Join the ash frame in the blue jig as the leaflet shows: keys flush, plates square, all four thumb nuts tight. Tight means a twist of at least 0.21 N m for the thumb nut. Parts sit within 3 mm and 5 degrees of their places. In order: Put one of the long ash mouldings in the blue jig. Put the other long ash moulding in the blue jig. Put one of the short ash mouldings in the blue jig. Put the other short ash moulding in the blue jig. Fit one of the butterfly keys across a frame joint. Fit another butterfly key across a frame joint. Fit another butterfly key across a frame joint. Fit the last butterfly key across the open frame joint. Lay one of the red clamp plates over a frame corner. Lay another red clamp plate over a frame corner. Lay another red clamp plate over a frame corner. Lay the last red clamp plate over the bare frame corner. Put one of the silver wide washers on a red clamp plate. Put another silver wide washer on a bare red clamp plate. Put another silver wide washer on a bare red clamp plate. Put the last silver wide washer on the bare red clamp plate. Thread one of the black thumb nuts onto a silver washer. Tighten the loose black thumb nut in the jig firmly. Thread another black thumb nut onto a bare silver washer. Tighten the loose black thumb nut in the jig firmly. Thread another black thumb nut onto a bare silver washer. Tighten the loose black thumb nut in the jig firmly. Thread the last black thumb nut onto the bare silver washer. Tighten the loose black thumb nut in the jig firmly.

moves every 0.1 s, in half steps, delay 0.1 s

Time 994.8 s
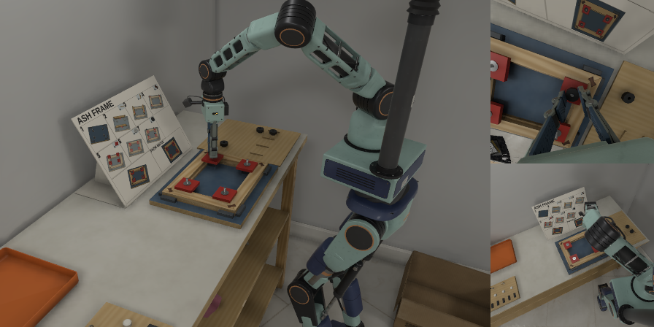C530 R478673574500600500479500598029e532555524

R501500497500504500500
hold
R502500499500504500511
hold
R502500499500502500500
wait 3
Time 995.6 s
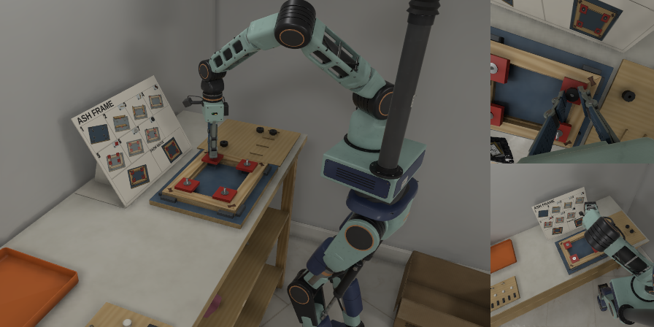C530 R478673574500600500480500598031e532555523

hold
R498500501
R498496501500498500500e498504494
R500482506500488500500
R504468514500472500500
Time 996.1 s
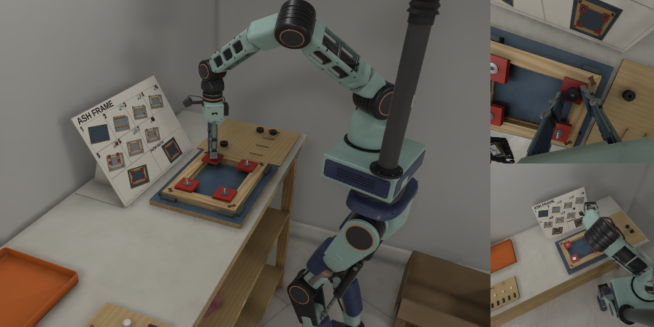C530 R478673574500600500479500598040e532555523

R508472525500448500500
R509482533500426500500
R509490537500418500500
R509494537500416500500
R509496537500416500500
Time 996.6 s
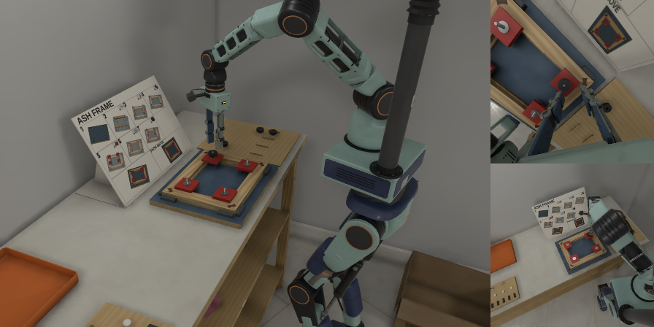C530 R480667582500600499427500568040e535548534

R510498539500416500500
R510498539502416499500e506492541
R509498537500414500500e505494539
R509500537500414500500
R510502539500416500500
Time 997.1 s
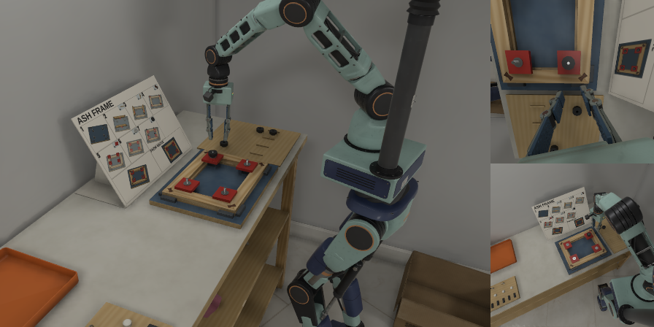C530 R482666592501600499400500493040e537546546

R509502537500416500500
R509500537500416500500
R510502539500416500500
R510506539500416500500
R509510537500416500500
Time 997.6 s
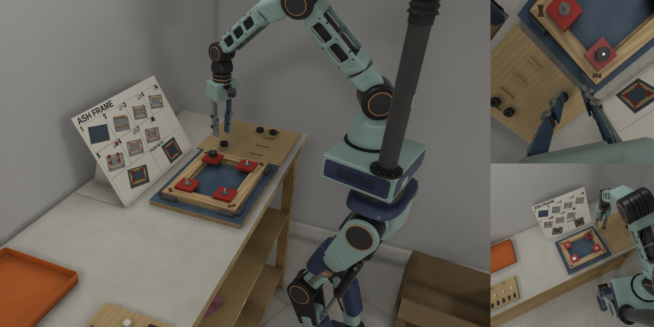C530 R485667603501600499436500423040e539545559

R511514537500416500500
R510522535500420500500
R506528530500432500500
R504536520500456500500e490518522
R504540509500478500500e485518511
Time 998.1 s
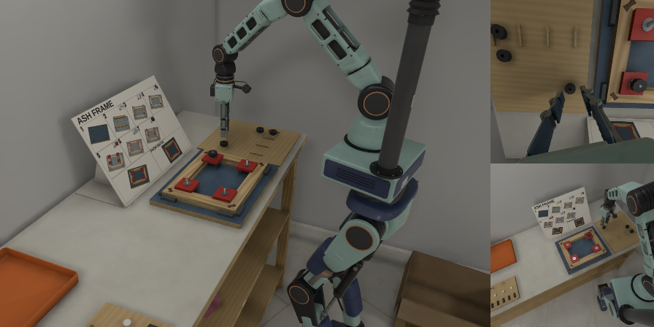C530 R486673612501600499502499400040e539548570

R501528502e490512506
hold
hold
hold
R497512499501498502500
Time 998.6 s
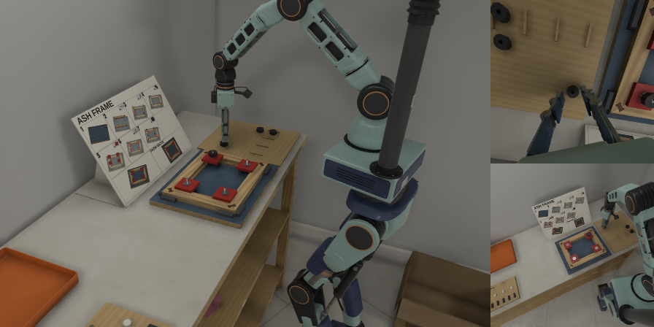C530 R487678612501600499508499400040e538549571

R493522499501496502500
R494528500
R498526501
R500516500
R500506500500500500481
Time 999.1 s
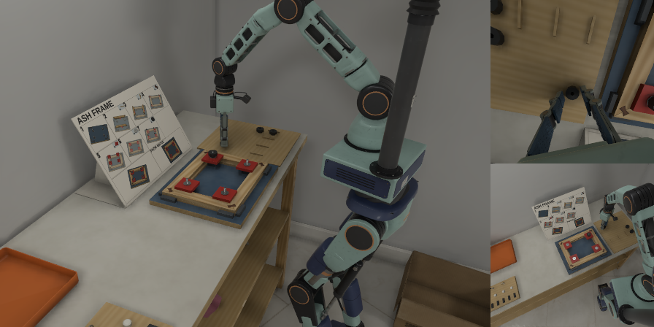C530 R486683612500600500509500400040e535552572

hold
hold
hold
hold
hold
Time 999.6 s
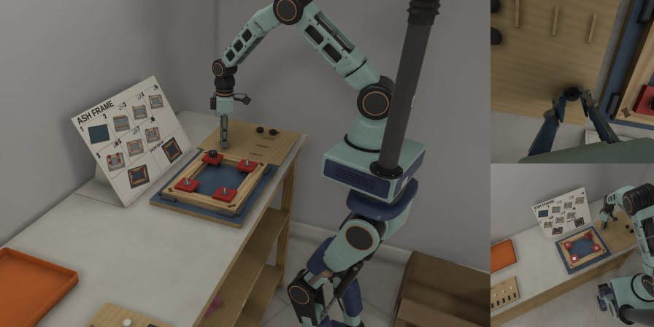C530 R486684612500600500509500400030e535553573

R500494500
R500466500
R503436497500496500500
R508422484500476500500
R515426468502452499500
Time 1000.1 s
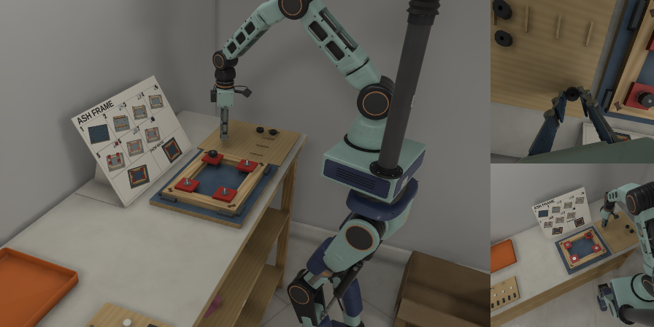C530 R486672611499600500517500402029e541546570

R520450455501430497500
R525478444499416498500
R526494444499412498500
R526498444499410498500
R526500442499410498500
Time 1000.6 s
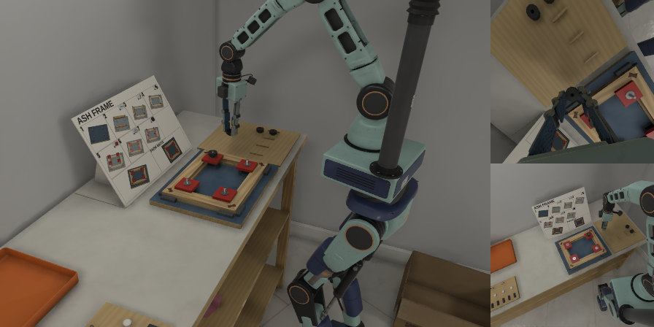C530 R493665597500600501582501442029e553536567

R526502442499410498500
R526500442499410498500e526482489
R526500444499410498500e526484489
R526500444497410499500e525486492
R526500444497410499500e524486494
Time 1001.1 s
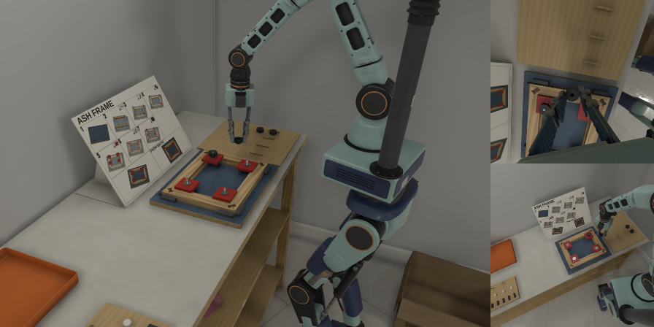C530 R501665581500600500597500525029e560531565

R526502442500410500500
R526502442500412500500
R525504444499414498500
R523506447499416498500
R519510453499428498500
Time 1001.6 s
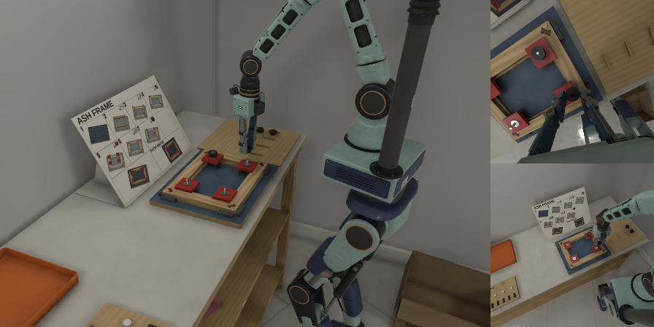C530 R508666565500600500545500589029e565528563

R516514465500446500500
R509510481498470501500
hold
hold
hold
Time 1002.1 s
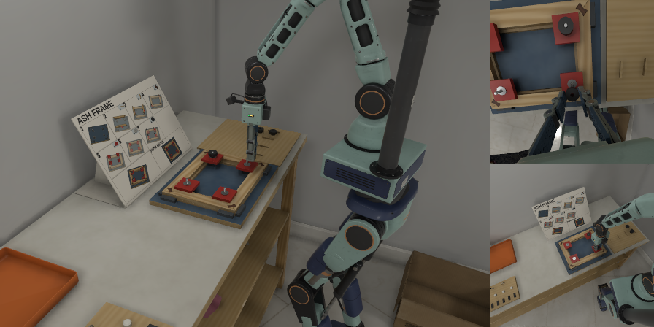C530 R511668560500600500520500598030e565528563

R491500504
R482500510
R484502509
R492504506
hold
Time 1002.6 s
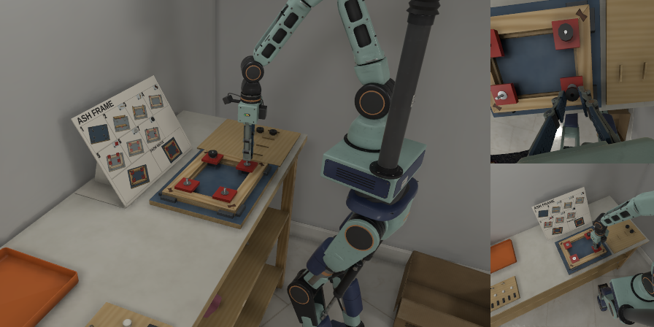C530 R508668562500600500521500598029e563530565

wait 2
R500500500
R500504500
R499510498
R500512500
R500512500
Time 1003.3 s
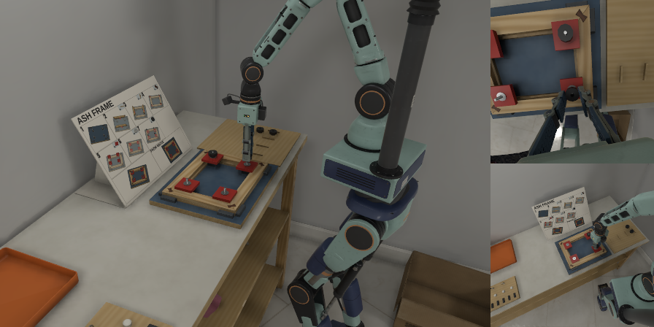C530 R507669562500600500521500598029e562530565

R500510500500498500500e492506512
R500508500e495506513
R498508501
R500506500
R500506500
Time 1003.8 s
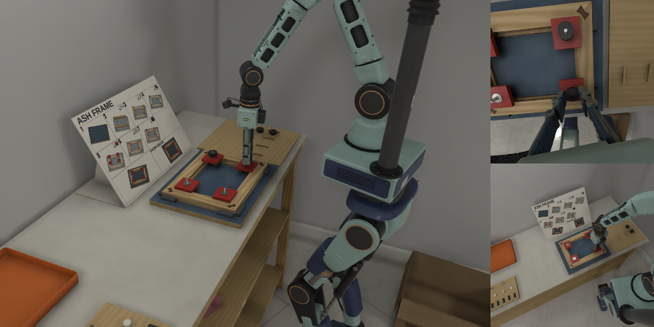C530 R507672562500600500520500598029e560531567

R500508500
R500500500
hold
hold
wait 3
R500500500500548500506
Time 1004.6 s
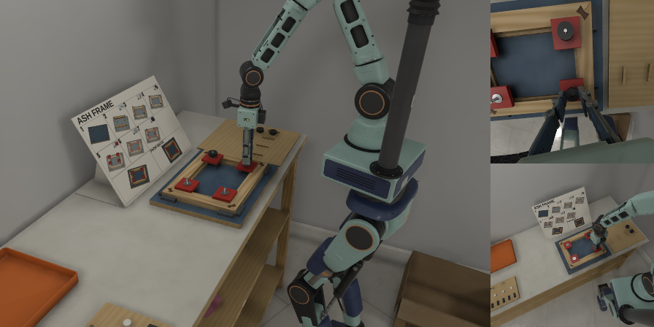C530 R507672562500600500520500598029e561531567

R500500500500598500500
R500500500500616500500
R499500498500614500500
R497500499500614500500
R497500499500616500500
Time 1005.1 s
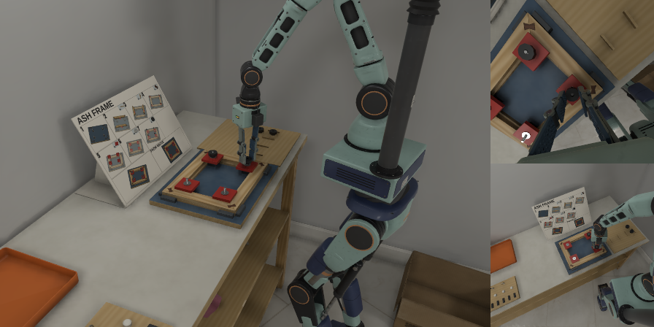C530 R507672562500600500590500544029e559531560

R497500499500616500500e495498467
R497500499500614500500
R497500499500616500500
R497500499501614502500
R497498499501616502500
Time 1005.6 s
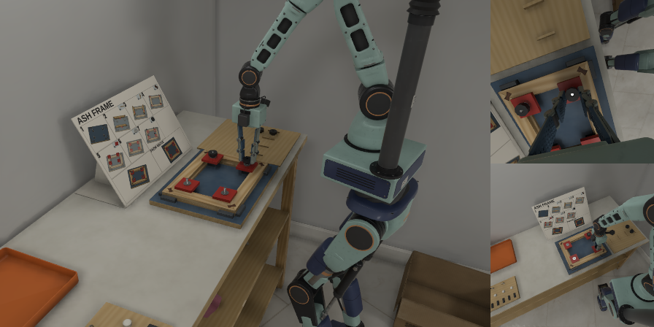C530 R508672562501600500579499439029e558531552

R497498499500616500500
R497498497500616500500e492500466
R497498497501614502500
R497498497501616502500
R497498497501616502500
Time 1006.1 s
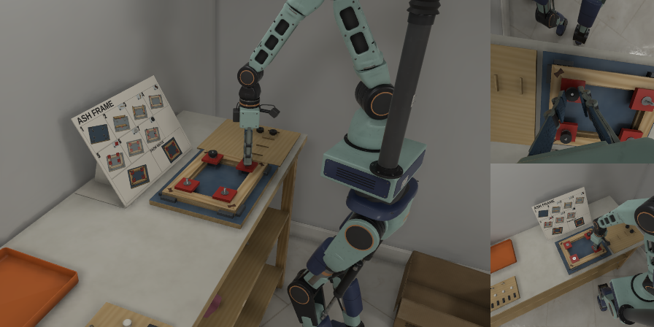C530 R508672562501600500480500402029e556531544

R497498497501614502500
R497498497498612501500e494506466
R497498497498612501500
R497498497500614500500
R497498497501614502500
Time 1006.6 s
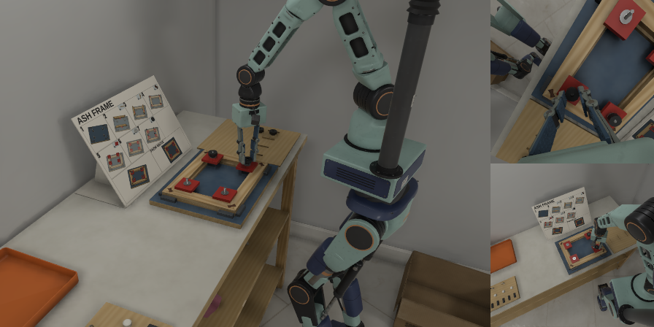C530 R508672562501600499404501473029e555533535

R496498495500616500500
R496498495500614500500
R496498495500616500500e492516454
R496498495500614500500
R496498495500598500510
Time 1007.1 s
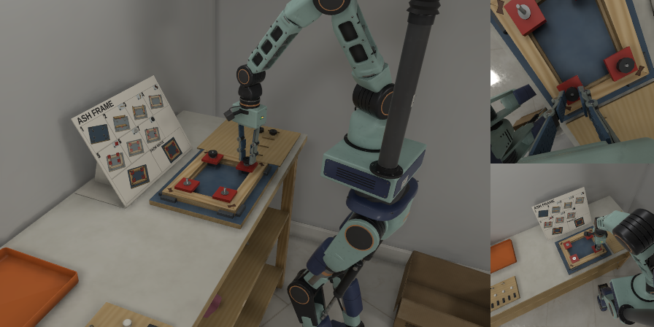C530 R508672562501600500433501575029e552537524

R496498495499516503509
R498498494499430503500
R503500501500390500500
R501500502502382499500
R500500500500380500500e508488536
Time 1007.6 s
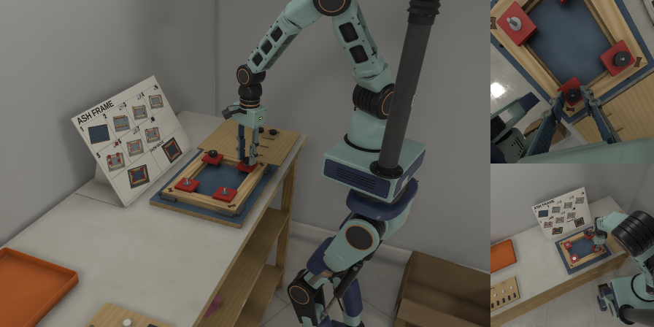C530 R507672562500600500415500552038e554534530

R503500501500382500500
R501500502500386500500
R500500500500384500500
R500500500500384500500
R501500502500384500500
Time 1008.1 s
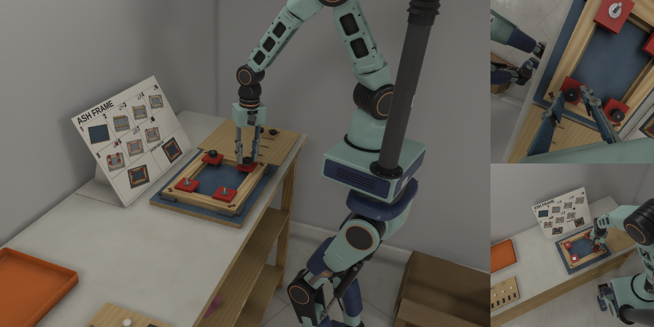C530 R507672562500600500416500445038e556532540

R501500502500382500500
R500500500500382500500
R500500500500384500500
R500500500500382500500
R500500500500382500500e504498524
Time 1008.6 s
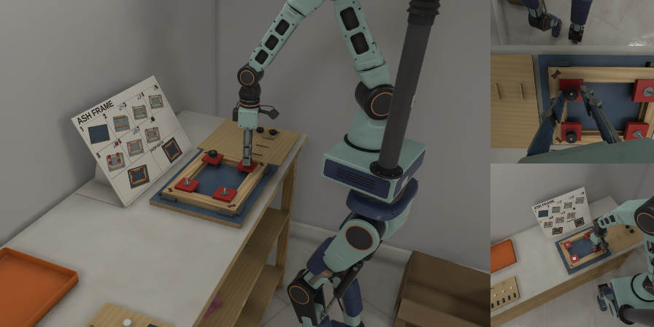C530 R507672562500600500513500401038e557531549

R501500502500382500500
R500500500500382500500
R501500502500384500500
R500500500500382500500
R500502500500384500500
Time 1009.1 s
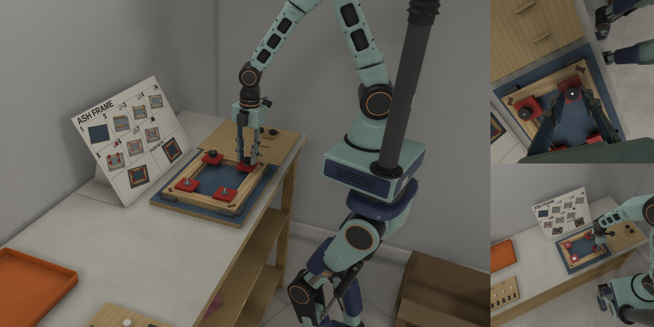C530 R507672562500600500595500469038e559530556

R500502500500384500500
R501500502500384500500e503502523
R501500502500384500500
R500500500500390500500
R500500500500434500500
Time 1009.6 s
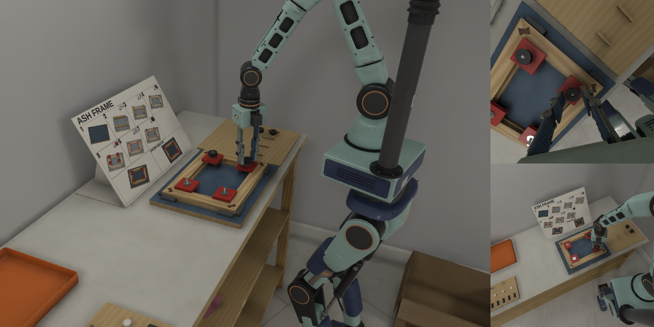C530 R507672562500600500570500572038e560531564

R500500500500480500500
hold
R500500500500500500500
hold
R500500500500508500487
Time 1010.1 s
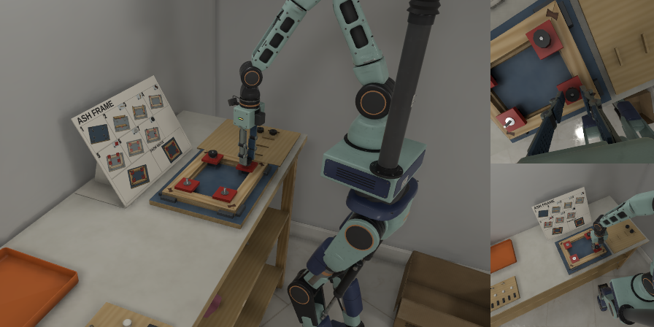C530 R507672562500600500554500584038e560531565

R500500500500546500500
R499500498500588500500
R499500498500604500500
R499500498500608500500
R499500498500610500494
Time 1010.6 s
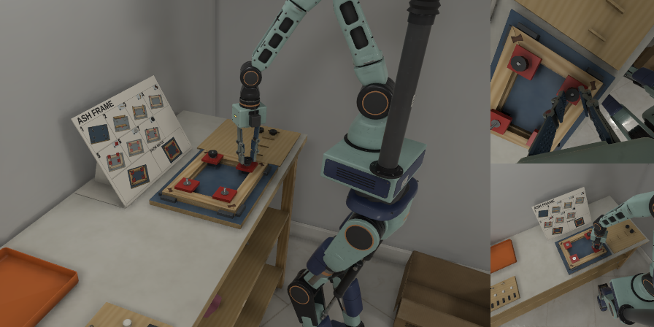C530 R507672562500600500597500523031e559531560

R499498498500608500500
R499498498500608500500
R498498496501608502500e497500467
R497498497501608502500
R497498497500608500500
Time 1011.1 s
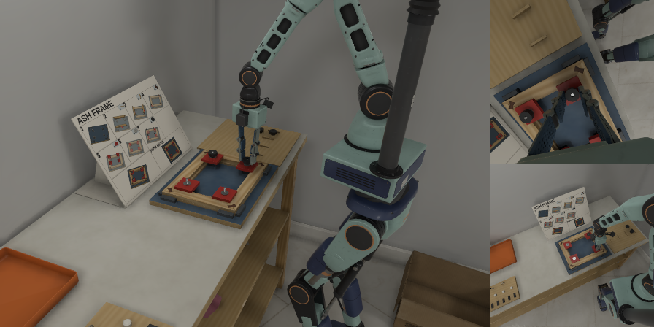C530 R508672562500600500570500429031e558530552

R497498497498608501500
R497498497499608503500
R497498497500610500500e495502467
R497498497500608500500
R497498497500608500500
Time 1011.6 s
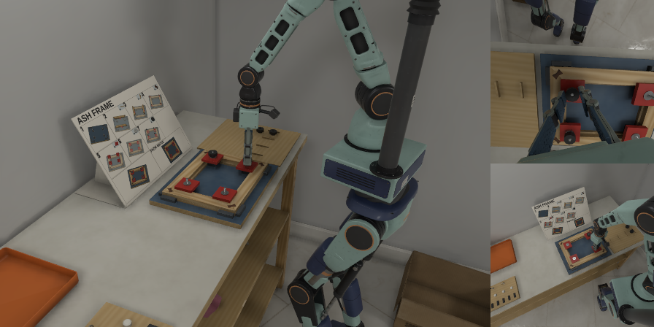C530 R508672562501600500474500403031e556531544

R497498497501608502500
R497498497501608502500
R497498497498608501500e494506466
R497498497498606501500
R497498497500606500500
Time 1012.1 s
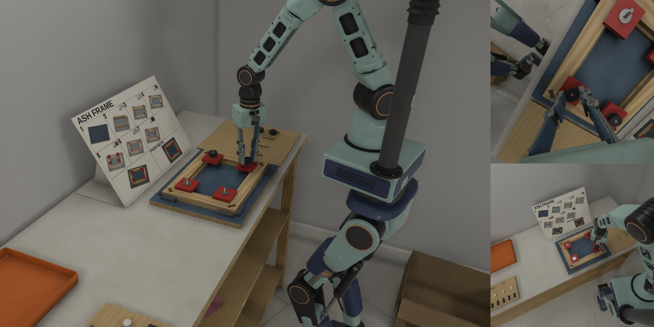C530 R508672562501600499403500474031e555533536

R497498497500606500500
R497498497500608500500
R497498497500606500500
R497498497500608500500e492516456
R497498497500608500500
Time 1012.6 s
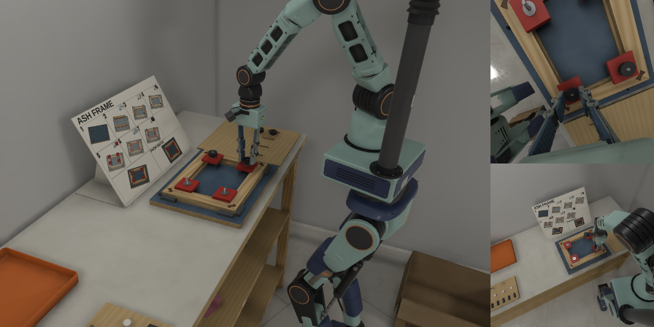C530 R508672562501600500428501569031e553536526

R496498495500592500510
R498498494500514500507
R498498496500428500500
R502500504500388500500
R501500502500382500500
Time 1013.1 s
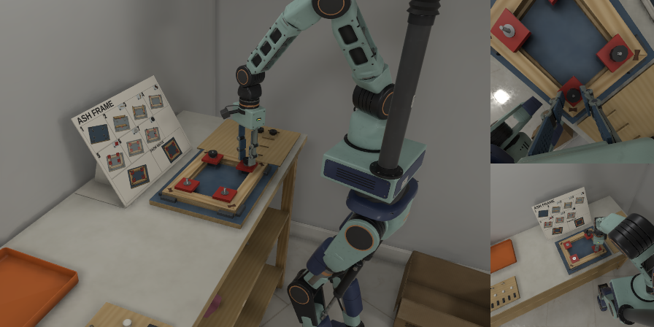C530 R507672562500600500420500561038e553536527

R500500500500384500500
R500500500500382500500e508488536
R501500502500382500500
R502500499500382500500
R500500500500384500500
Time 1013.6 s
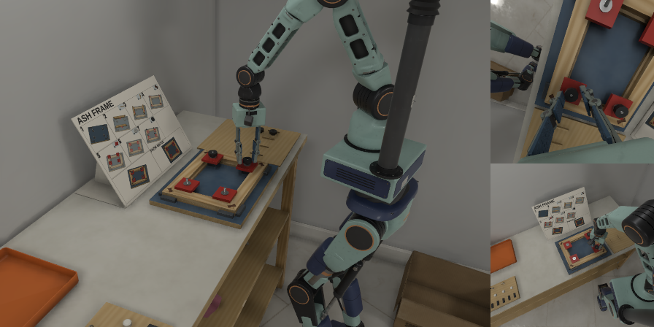C530 R507672562500600500411500454038e555532538

R501500502500384500500
R501500502500384500500
R500500500500386500500
R500500500500382500500e504496526
R500500500500384500500
